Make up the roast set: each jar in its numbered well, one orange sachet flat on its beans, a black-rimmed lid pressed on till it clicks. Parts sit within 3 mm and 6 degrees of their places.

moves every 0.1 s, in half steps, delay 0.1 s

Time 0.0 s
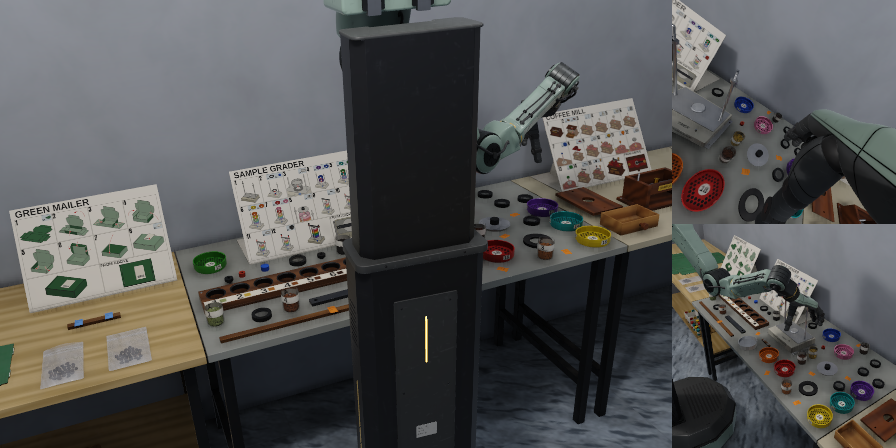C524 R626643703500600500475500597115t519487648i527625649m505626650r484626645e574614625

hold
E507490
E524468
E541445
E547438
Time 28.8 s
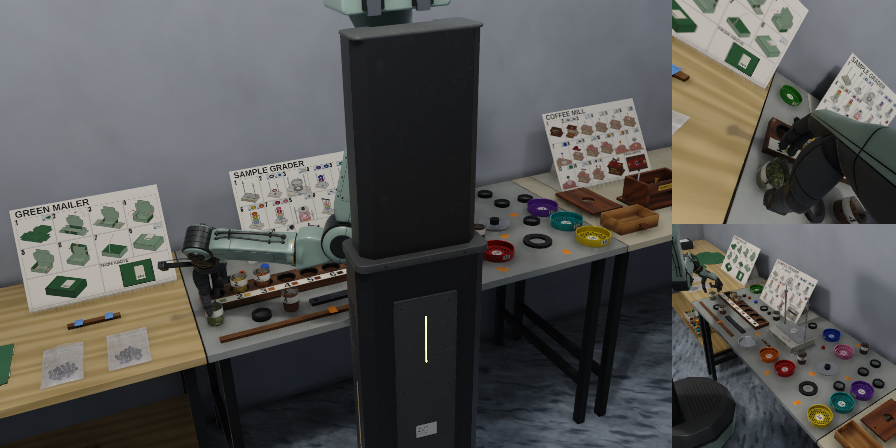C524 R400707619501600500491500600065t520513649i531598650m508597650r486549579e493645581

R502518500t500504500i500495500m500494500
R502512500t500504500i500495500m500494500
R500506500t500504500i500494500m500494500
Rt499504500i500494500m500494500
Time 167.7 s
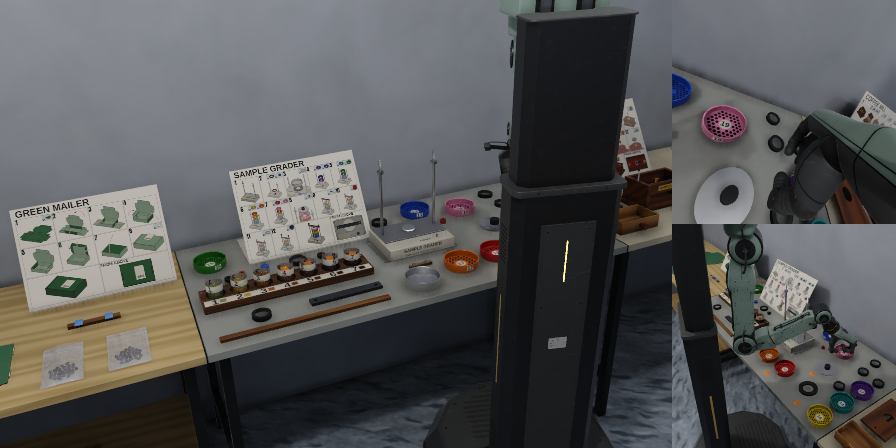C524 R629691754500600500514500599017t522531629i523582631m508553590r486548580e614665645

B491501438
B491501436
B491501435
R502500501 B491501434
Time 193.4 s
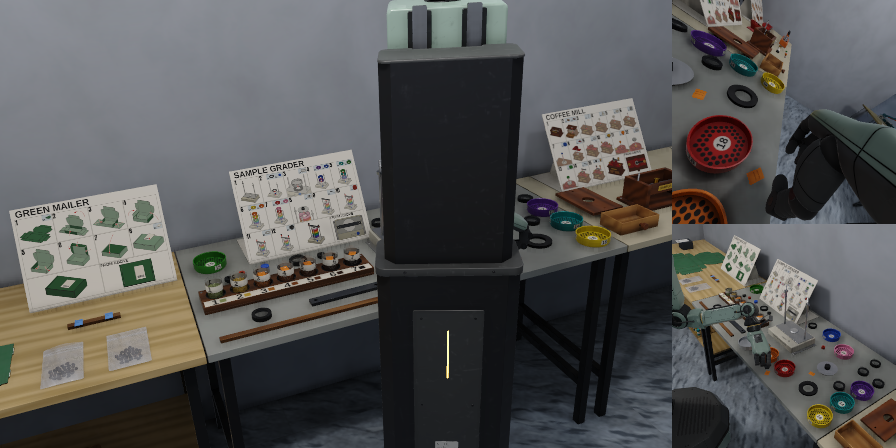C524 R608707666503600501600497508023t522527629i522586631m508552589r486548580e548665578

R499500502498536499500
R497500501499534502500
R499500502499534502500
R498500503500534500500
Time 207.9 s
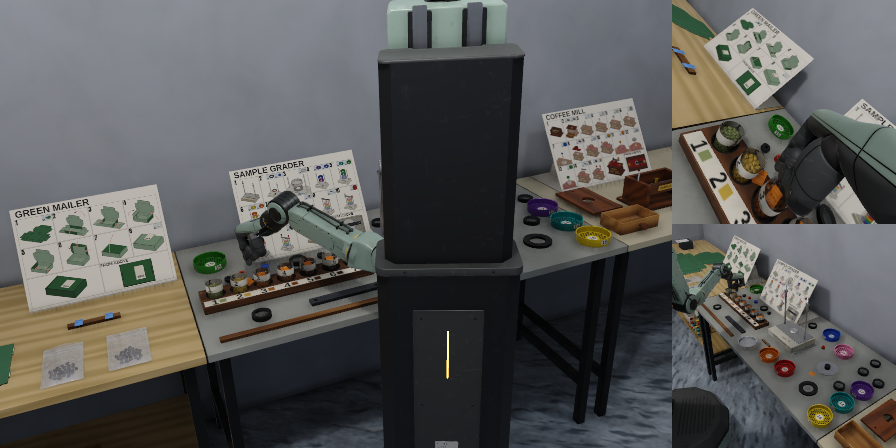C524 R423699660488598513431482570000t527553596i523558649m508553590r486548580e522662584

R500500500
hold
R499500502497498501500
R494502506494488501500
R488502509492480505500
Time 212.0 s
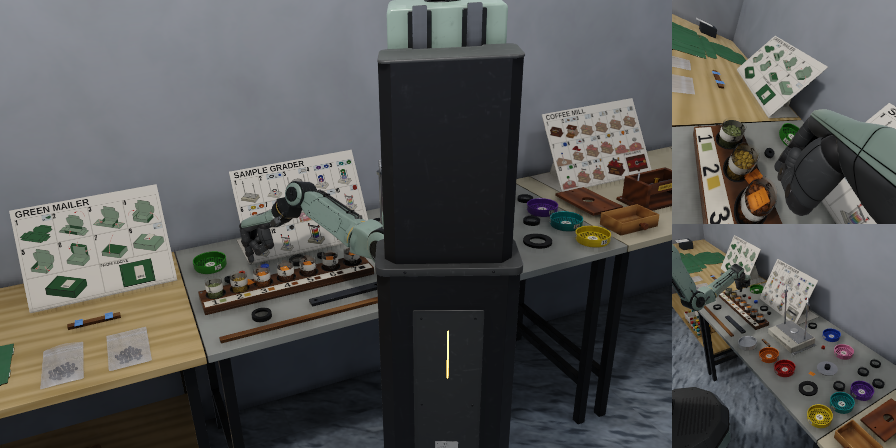C524 R423700667479598497415484550000t527553597i523558649m508553590r486548580e521659594

R502480501
hold
R500496500
hold
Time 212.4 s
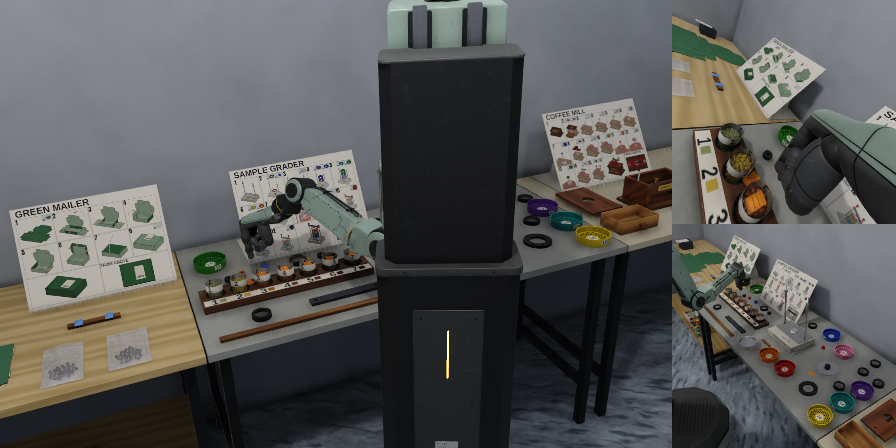C524 R423697667479598497415484550000t527553597i523558649m508553590r486548580e521659595

hold
Ri500501500
Rt508506505i498519504m500500506r500500501
Rt525525509i499558503m498513538r500499518
Rt536542506i503590484m497565560r496531556
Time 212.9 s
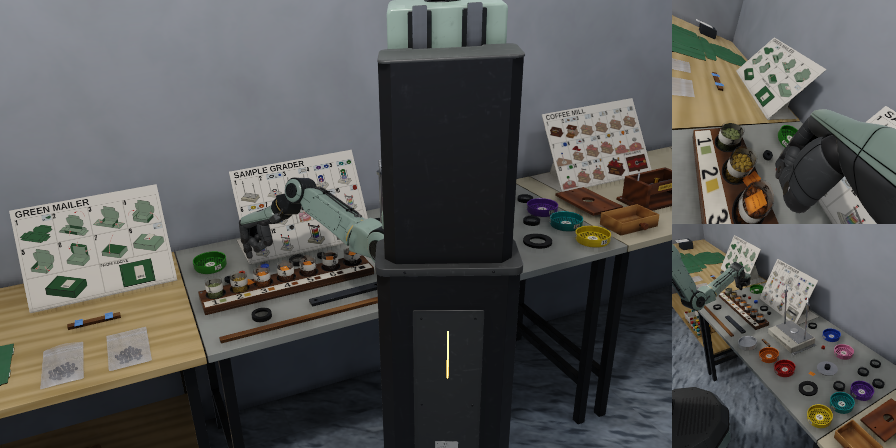C524 R423697667479598497415484550000t537562603i521583654m507553604r487547585e521659595

Rt533550495i511583469m498616532r492592554
Rt517547481i511555465m500612489r492616517
Rt505530482i509527477r496585482
Rt501513487i504507493m501513490r499535480
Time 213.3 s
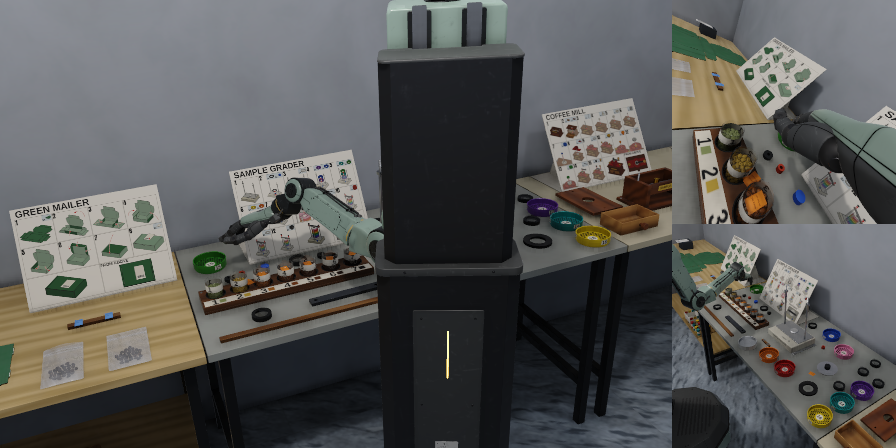C524 R423697667479598497415484550033t574616595i531664625m505673632r478651635e520659595

Rt497501501i503500500m500490509r500510491
Rt496490512i502487511m500440526r501473517
Rt488482520i503476518m501387498r505408516
Rt478477519i502472518m501391447r508382469
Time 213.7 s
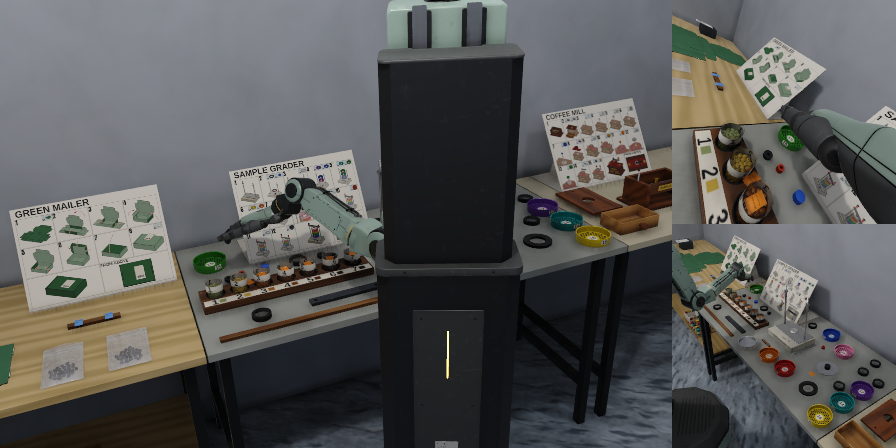C524 R423697667479598497415484550011t568617598i535658630m506637650r479649635e521659595

Rt477482512i501481510m501437432r507417429
Rt483489505i501493502
Rt493497499i501500499m500499487
Rt497498499i501503498m500500492r500501494
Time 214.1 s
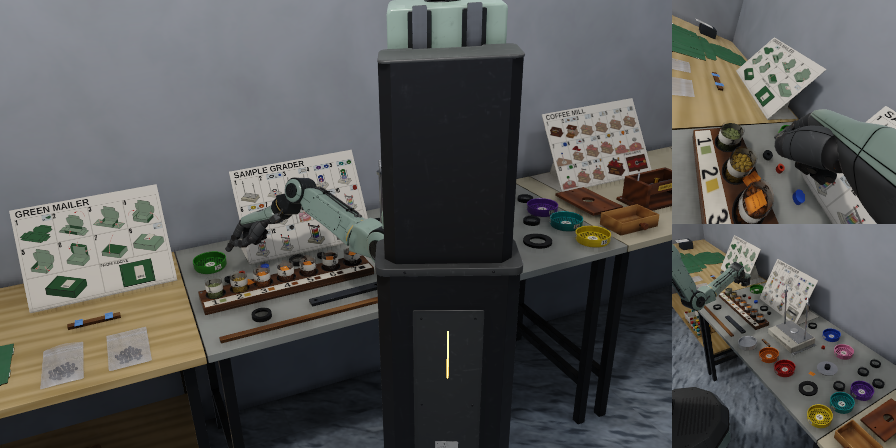C524 R423697667479598497415484550000t543595614i536629648m507547584r486544574e521659595

Rt498499501i500503497m500501494r500501498
R500496500500492496500t500498501
R502494501500484493500t500499500i500503498
R506492501500476493500i500502499
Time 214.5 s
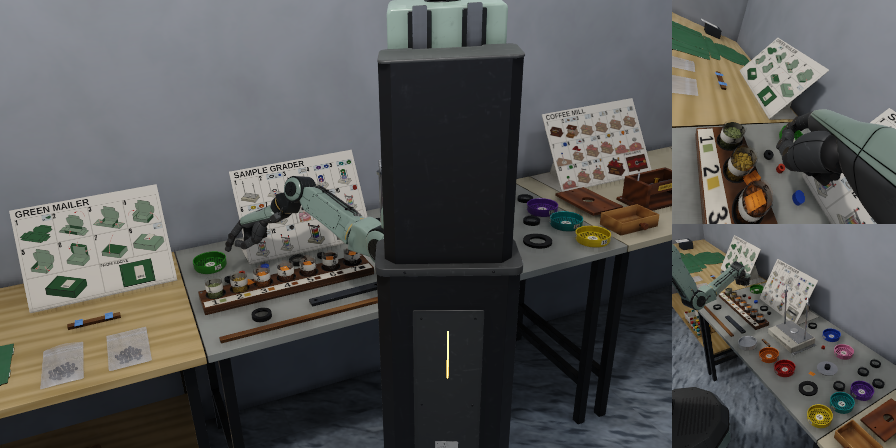C524 R423696667482598497413485546000t541594614i537630646m507548577r486545571e520658595

R509492501501470491500
R511490502502468489500
R513494501500468488500
R512498503500466488500
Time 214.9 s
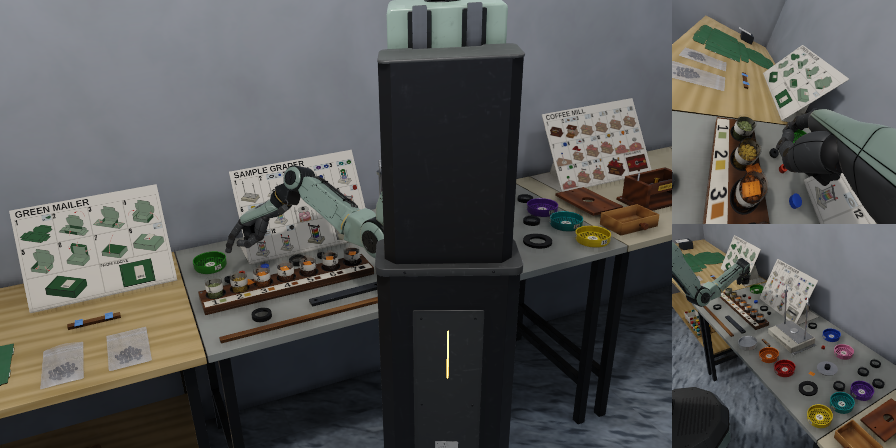C524 R426695667490599494404492525000t541594613i537632645m507548577r486545571e517656601

R514502504500466488500
R520508505502466489500
R525512506504468490500
R525512506504470490500
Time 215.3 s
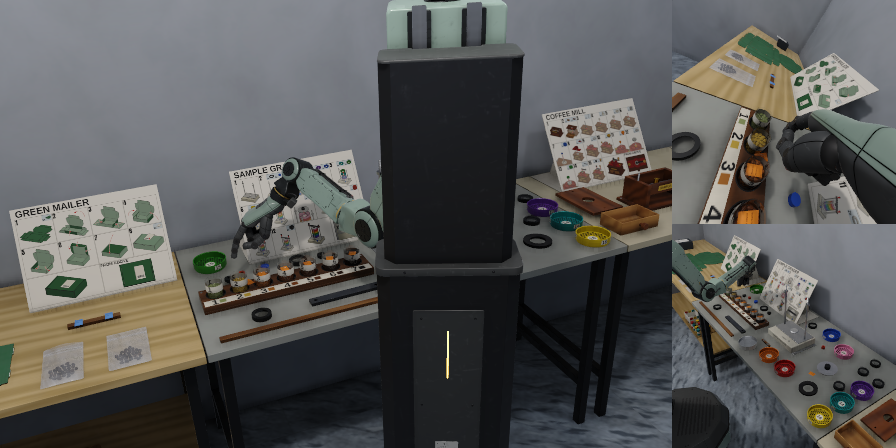C524 R430696668500600495400500499000t541594613i537632645m507548577r486545571e513652608

R523514505502474492500
R517512506503482495500
R513508506503488495500
R508504502
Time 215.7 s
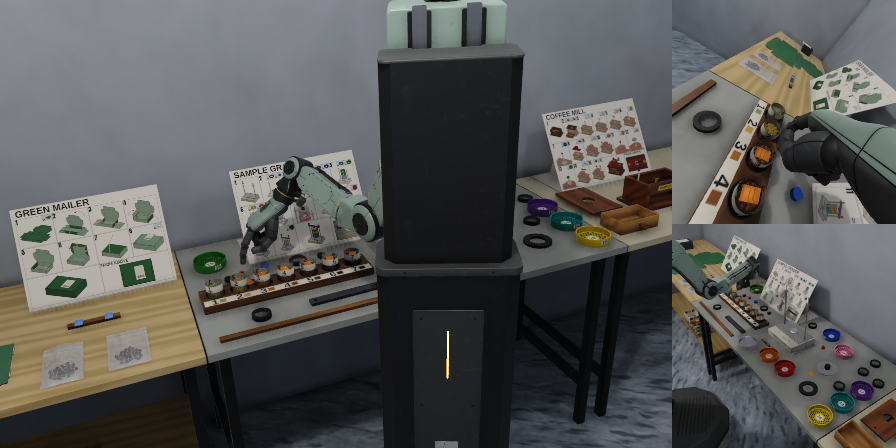C524 R435699669505600498402505482000t541594613i537632645m507548577r486545571e512649612

hold
R500500500500500500500
hold
Rt495505493
hold
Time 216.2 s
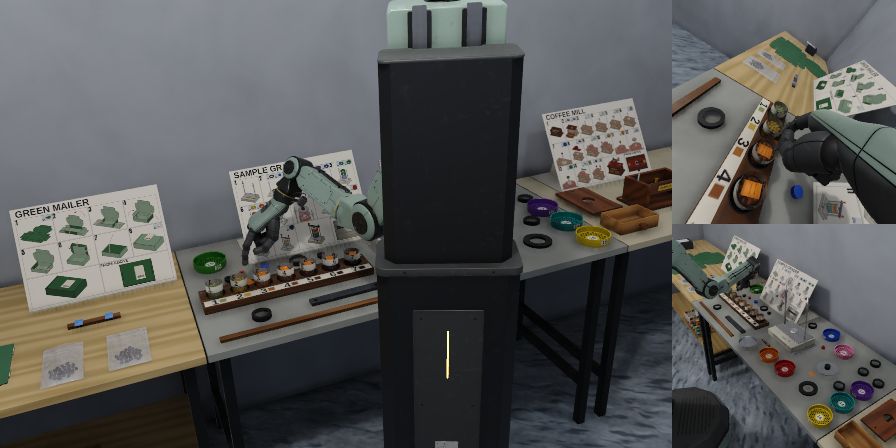C524 R436699670506600498402506480000t541594613i537632645m507548577r486545571e512649613

hold
Rt498502497
Rt498501498
hold
hold
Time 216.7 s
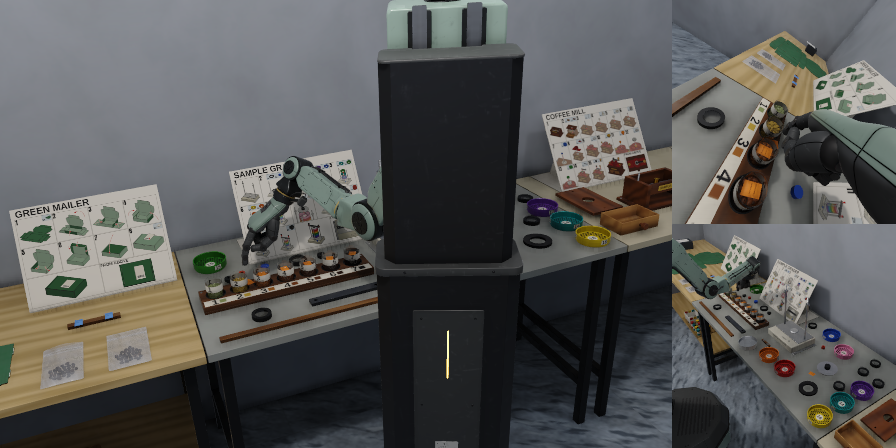C524 R436699670506600498402506480000t535599606i537632645m507548577r486545571e512649613

hold
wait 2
R494500506499488497500
R490500513498474496500
R487500518498470496500
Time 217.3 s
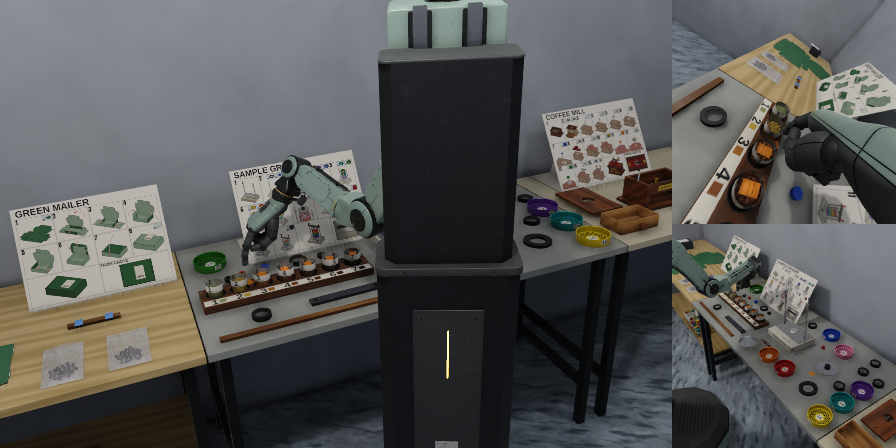C524 R435699670508600498404507474000t535599605i537632645m507548577r486545571e510647614

R488502519499470494500
R488502516499470494500
R488504512499472494500
R493514507499484497500
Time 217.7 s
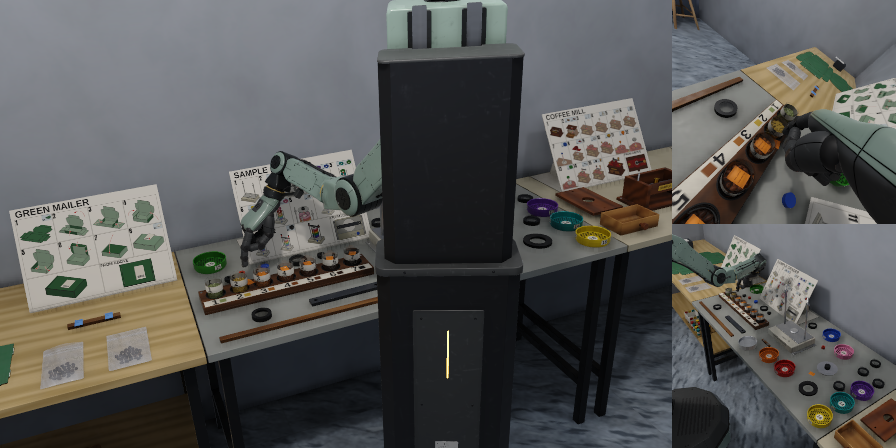C524 R432700674512599499413510452000t535599605i537632645m507548577r486545571e502637624

R498526503
R500534500
R500536500
R500534500
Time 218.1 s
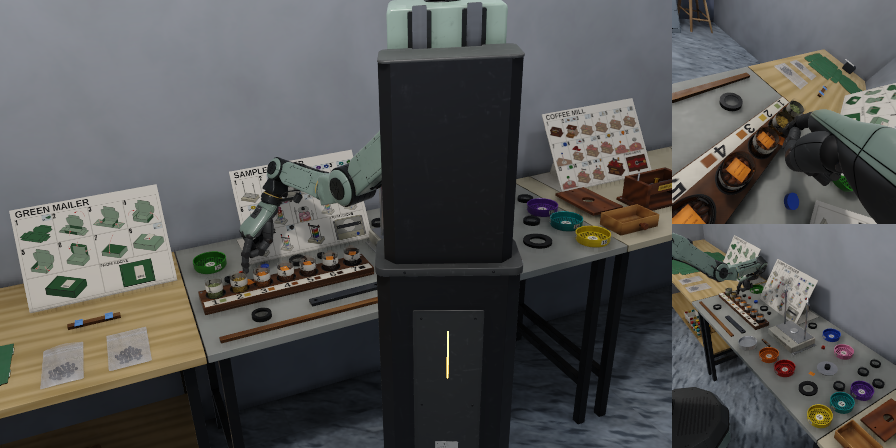C524 R432706675513599499415511448000t535599605i537632645m507548577r486545571e499632628

R500528500
R500520500
R500514500
R500506500
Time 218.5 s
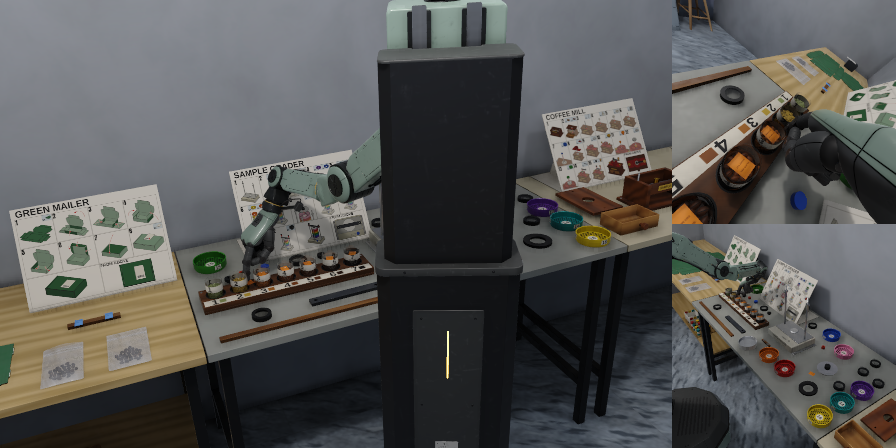C524 R432712675513599499415511448000t535599605i537632645m507548577r486545571e498630630

hold
hold
hold
R500504500
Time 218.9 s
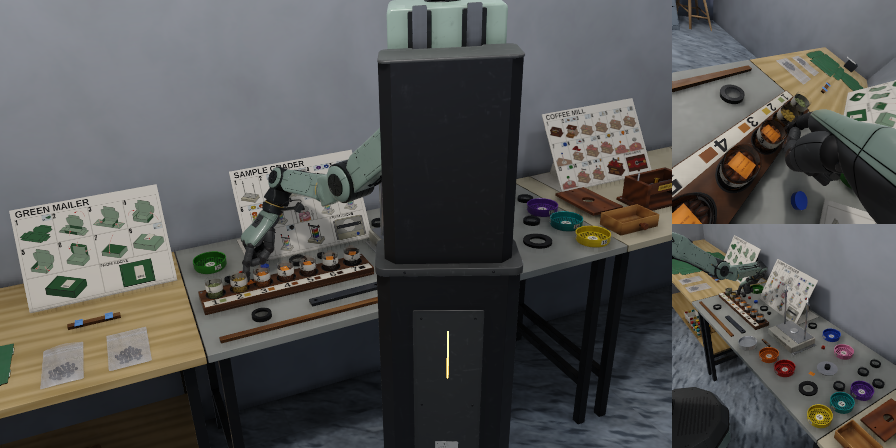C524 R432712675513599499415510448000t535599605i537632645m507548577r486545571e498630630

hold
hold
R501504503503502499500
R501502506503506499500
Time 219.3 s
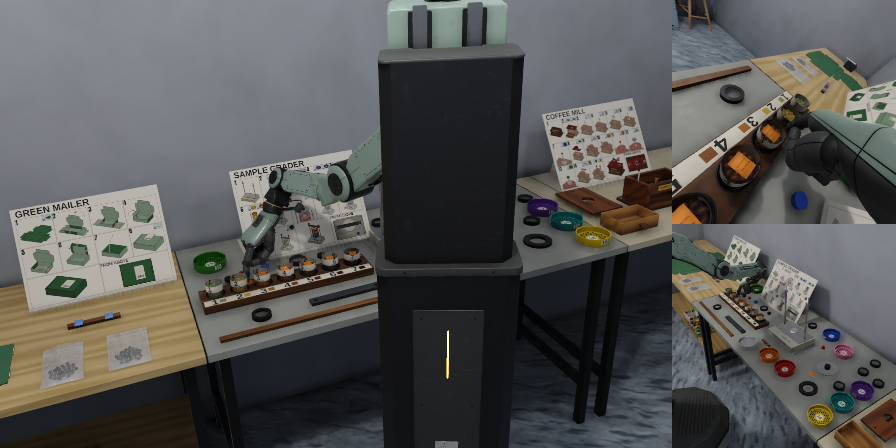C524 R432713675512599499415510448000t535599605i537632645m507548577r486545571e498630630

R503502507503508499500
R503502507504508500500
R503502507504508500500i500499500
R503502507503506499500
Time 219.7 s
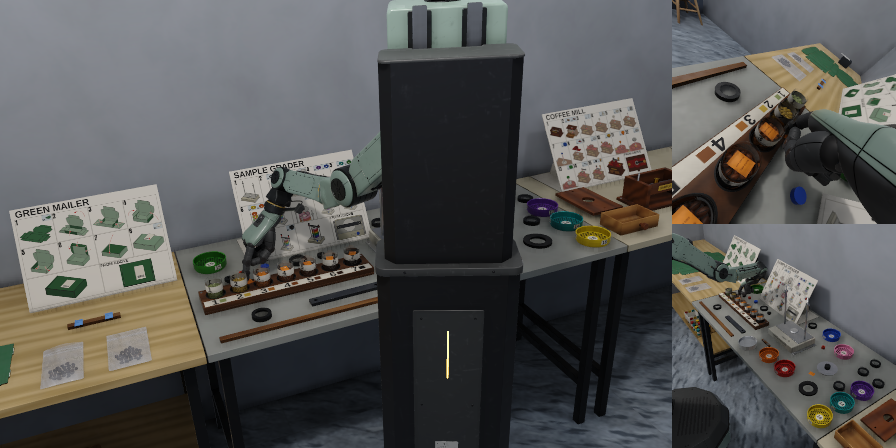C524 R432713676511599500412510453000t535599605i537633645m507548577r486545571e500632628

R501504506503504499500
R501502503
R500494500
R500486500
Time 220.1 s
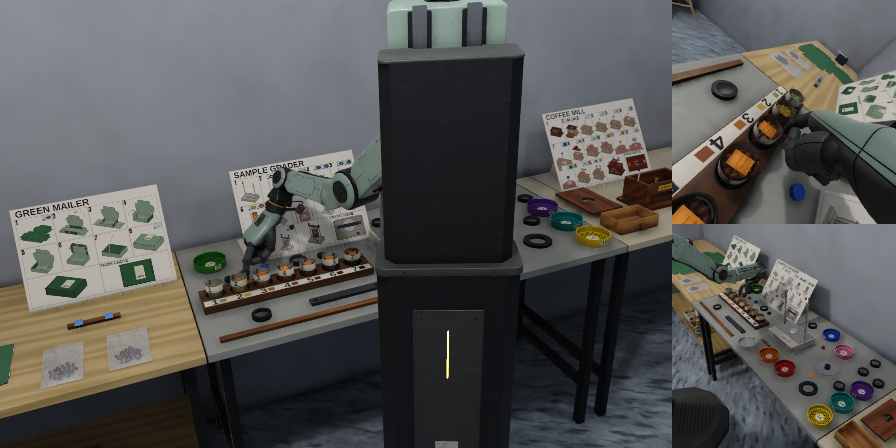C524 R432712677511599501411510455000t535599605i538633644m507548577r486545571e501634627

R500470500
R500454500
R500444500
R500444500
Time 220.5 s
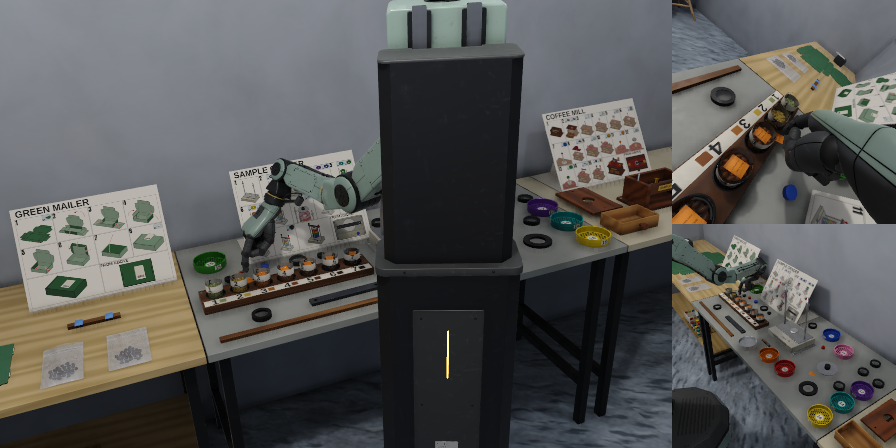C524 R432705677511599502411511456000t534599605i537632645m507548577r486545571e502636626

R500466500
R500490500
R500500500
hold
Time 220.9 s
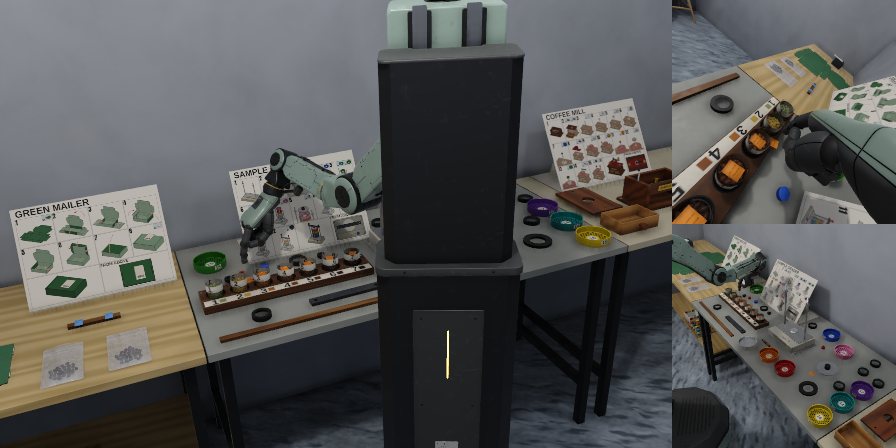C524 R432699677512599502411511456000t534599605i537632645m507548577r486545571e502636625

Rt500500498
Rt499494509i497499501m500500501
Rt493467535i491497503m500501504r500500501
Rt488426546i487495503m501501506r500501504
Rt488411532i490494502m501504510r500501505
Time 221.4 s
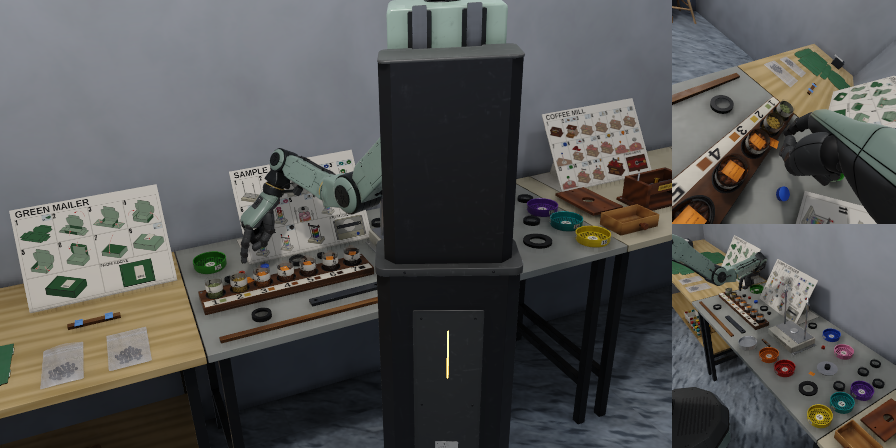C524 R432699677512599502411511456000t531580629i531631647m507549580r486545572e502636625

Rt493430510i492495501r500502505
Rt496456496i495498500m500503505r500502505
Rt498478495m500501502
Ri499500500
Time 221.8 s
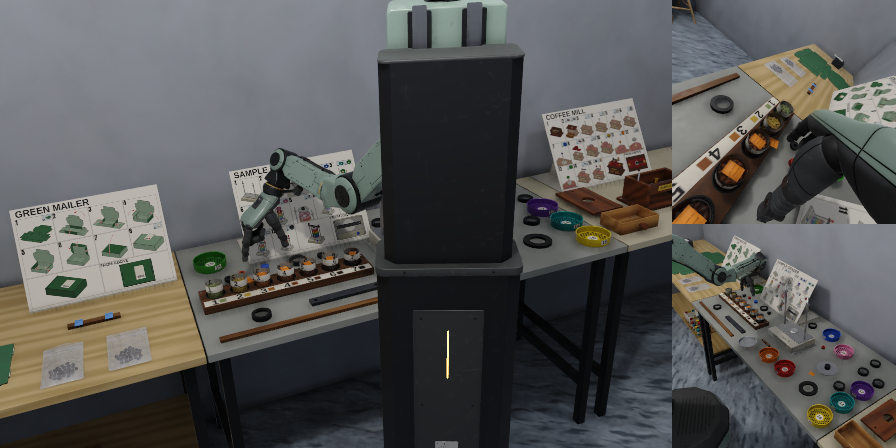C524 R432699677512599502411511456076t521494649i520625648m508552589r486548579e502636625

Rt499496499
hold
hold
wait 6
R480498487497504505500t500506501i500493502
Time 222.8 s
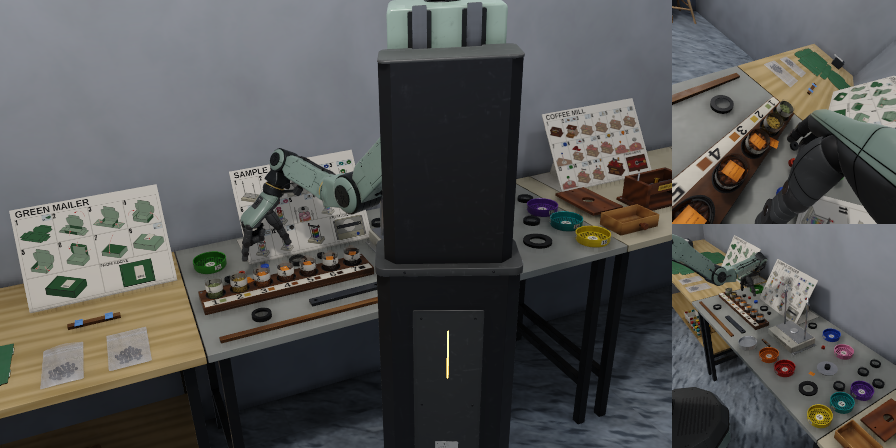C524 R432699677512599502411511456083t519487647i520625648m508552589r486548580e502636625

R459498475494508513500t500509502i500489502
R445504466495510516500t500511501i500488501
R440510463495510516500t500511500i500489500
R452514471495510511500t500510500i500490500
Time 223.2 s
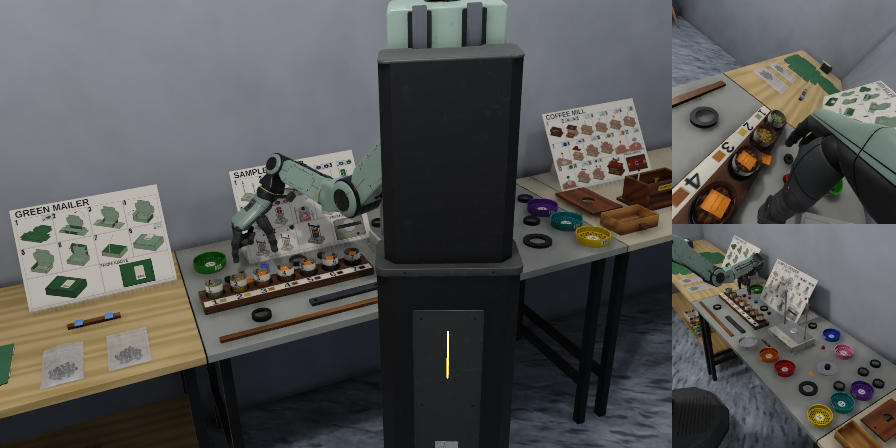C524 R422699671503600497408502461065t520498649i520612650m508552589r486548580e501637623

R469518481499508506500t500510500i500490499
R485512491t500509499i500490493
Rt500510493i500490487
Rt501511485i502491483
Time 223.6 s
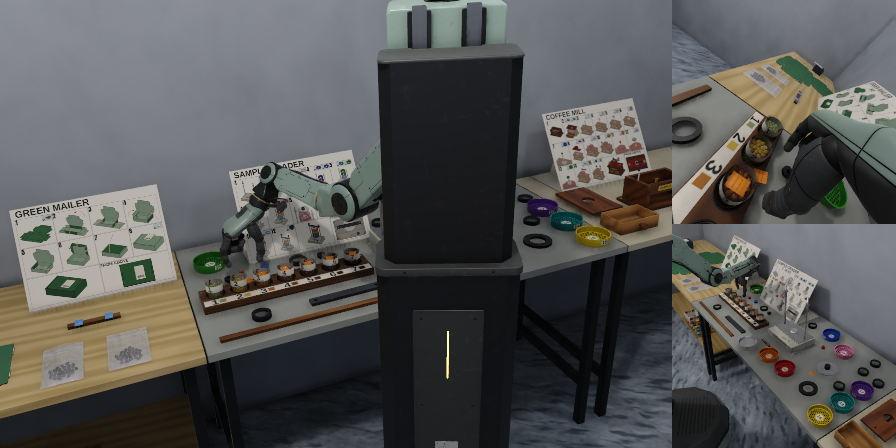C524 R416702667499600496406498465045t520511648i520597645m508552589r486548580e500638620

Rt502510482i502491488
Rt502507487i502491494
Rt501507494i501497499
Rt500504499i500497500
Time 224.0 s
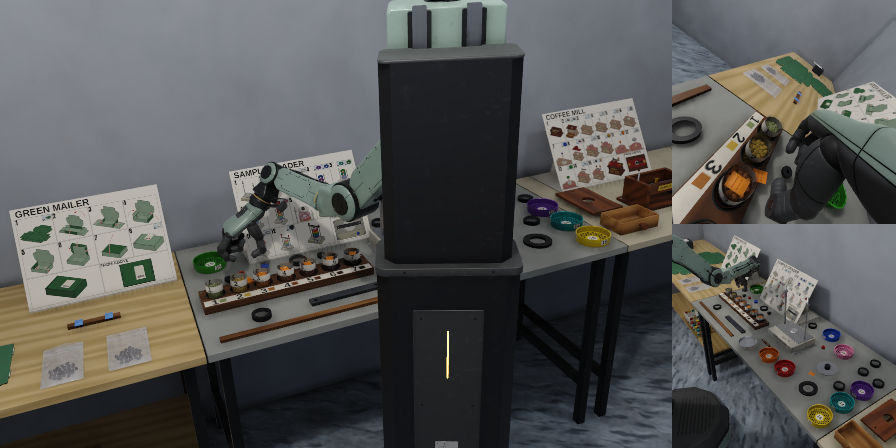C524 R416702667499600496406497465026t522523629i522585631m508552589r486548580e500638620

Rt500502500i500498500
hold
Rt500502500
Rt500502499i500498499
Rt500500499i500499500
Rt500501500i500501500
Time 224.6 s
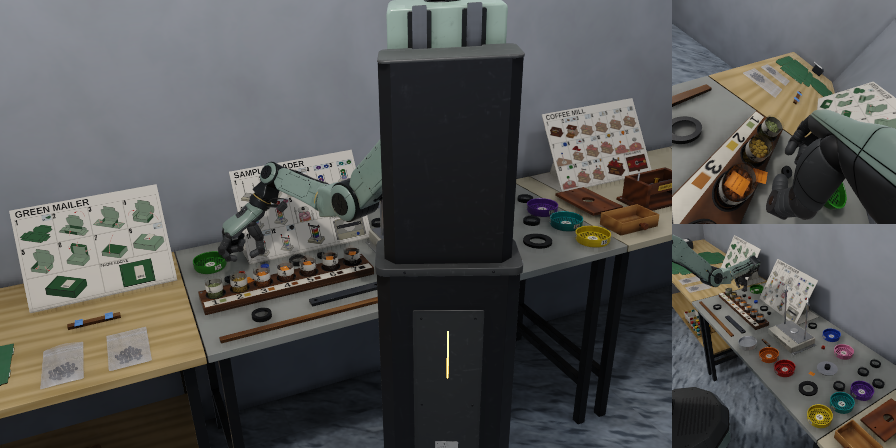C524 R416702667499600496406497465020t522528629i523582630m508552589r486548580e500638620

Rt500501500i500501500
hold
R501506498
R503520495502500501500
R505534491502498501500
R502540492
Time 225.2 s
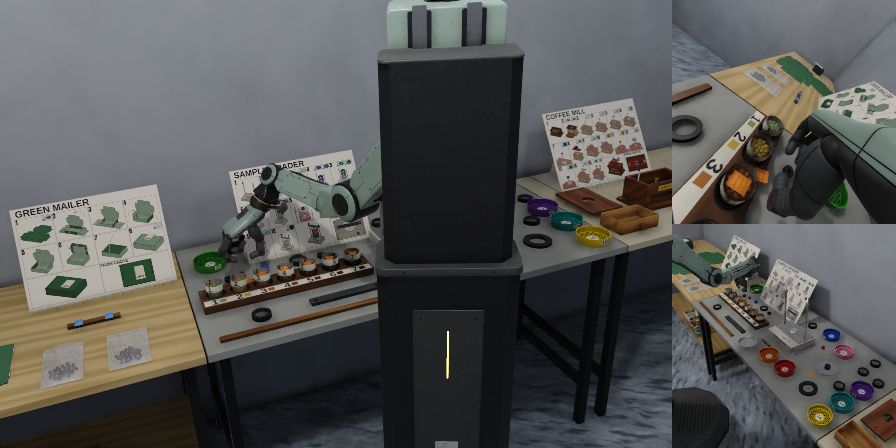C524 R417704667498600497406497465019t522529628i523583630m508552589r486548580e500639620

R501542494
R500538496
R502532497
R502526497
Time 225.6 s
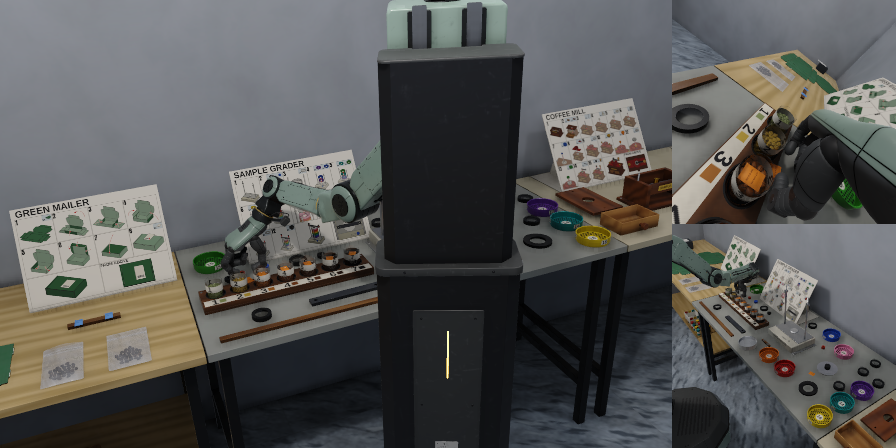C524 R417713666499600497407497464019t522529628i523583630m508552589r486548580e500639620

R502520497
R501516498
R500514500
R500508500
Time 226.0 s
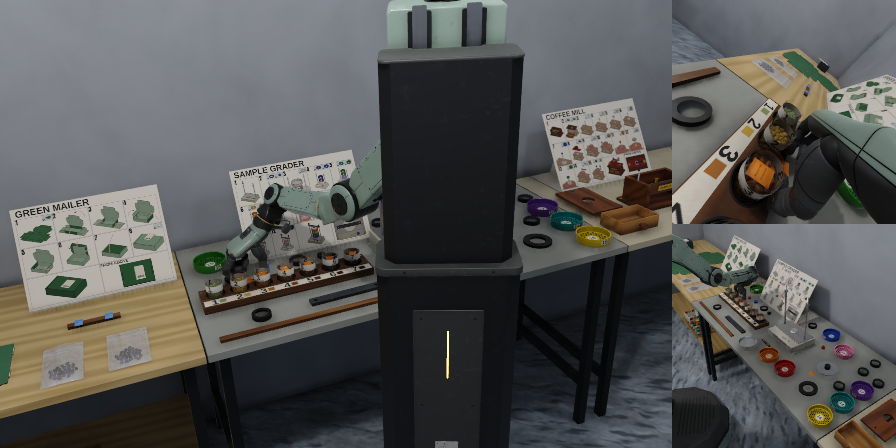C524 R417718665498600497407497464019t522529628i523583630m508552589r486548580e499638620

hold
hold
Rt500502501i500498501
Rt500504501i500496501
Ri500495500
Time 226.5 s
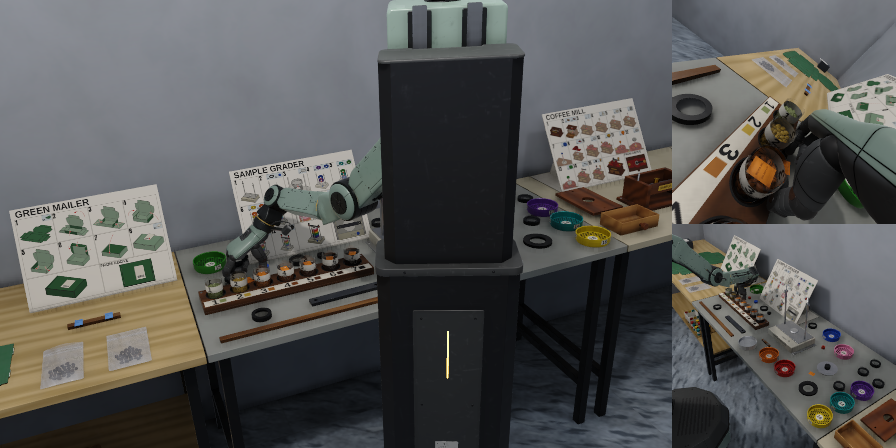C524 R417718665498600497407497464018t522530629i523582630m508552589r486548580e499638621

Rt500504500i501495500
Ri501495500
Ri501495500
Rt500502500i500495500
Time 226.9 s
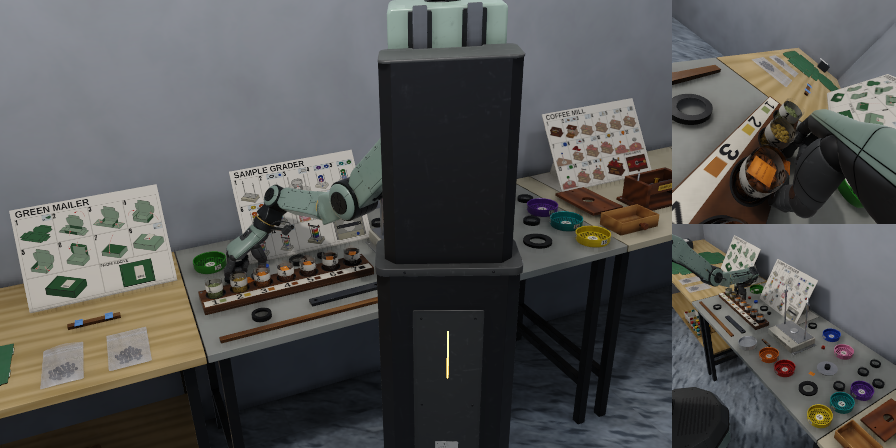C524 R417719665498600497407497464011t522534629i524576631m508552589r486548580e499638621

Rt500503500i500495500
Rt500504500i500495500
Rt500504500i501495500
Rt500499500i500499500
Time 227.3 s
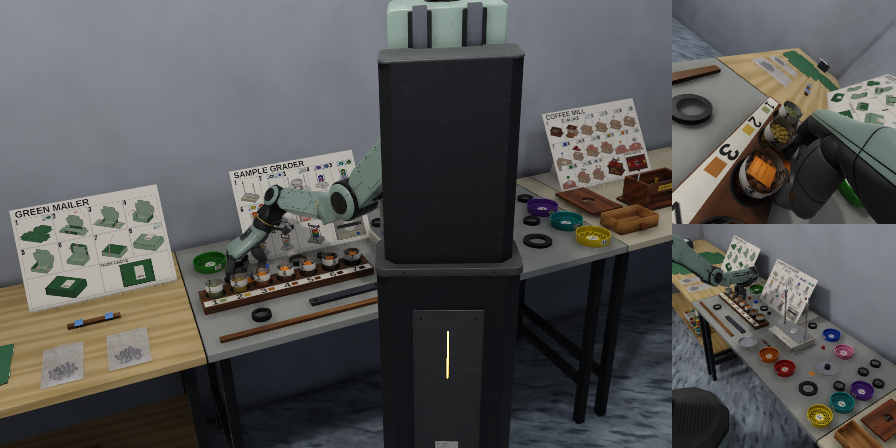C524 R417718665498600497407497464005t522537629i524571631m508552589r486548580e499638621

Rt500501499i500498499m500500498r500501498
Rm500500496r500500497
Rt500502500i500498499r500500496
Rm500500496r500500496
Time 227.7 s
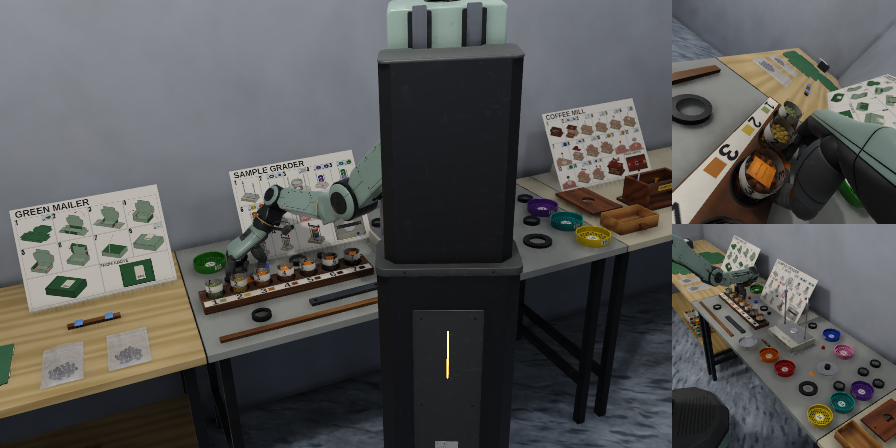C524 R417719665498600497407497464005t522537628i524570631m508553587r486549577e499638621

hold
hold
R500494500
R500486500r500501500
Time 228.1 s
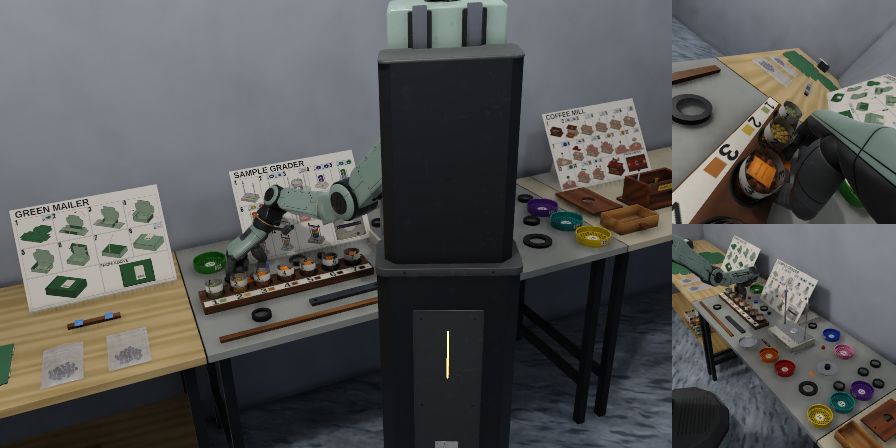C524 R417718665498600497407497464005t522537629i524570631m508553584r486549574e499638621

R500480504t500501499
R499478506m500500501r500500501
R498472508
R499468506i500499500m500500502r500499502
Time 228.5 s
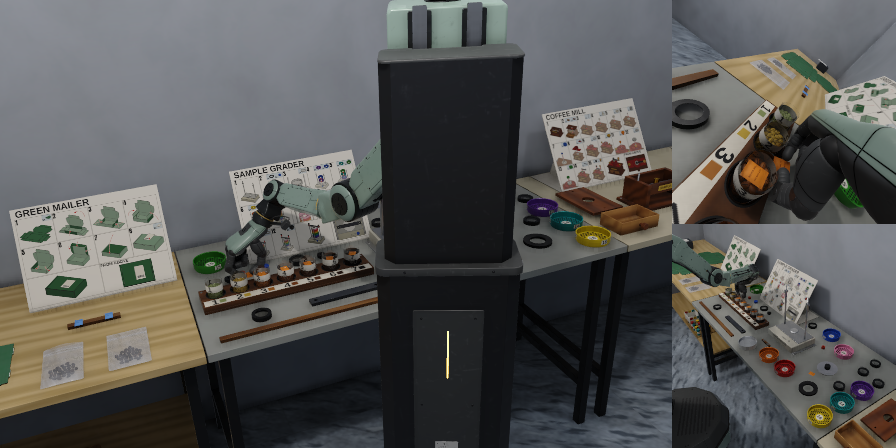C524 R417714666498600497407497464005t522537629i524570631m508552584r486549574e499638620

R498466503
R500464500
R500466493499500502500m500500501r500500501
R496474483500502504500
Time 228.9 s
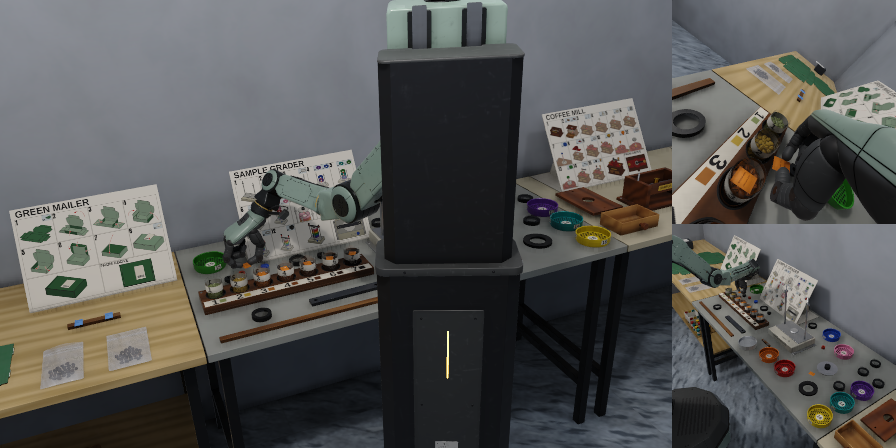C524 R417706666498600497407497464005t522537628i524571631m508552585r486548576e500639620

R491488473498504508500m500500501
R486498466496506510500
R484504464498506511500t501500500
R485508467498506511500
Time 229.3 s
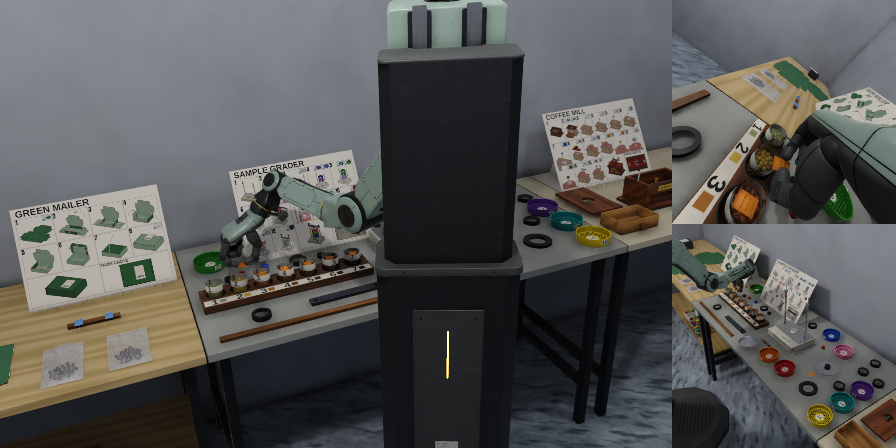C524 R413704659491599496406490468005t522537628i524571631m508552586r486548577e504645613

R490510475499504509500
R494512482499502506500
R496508491
hold
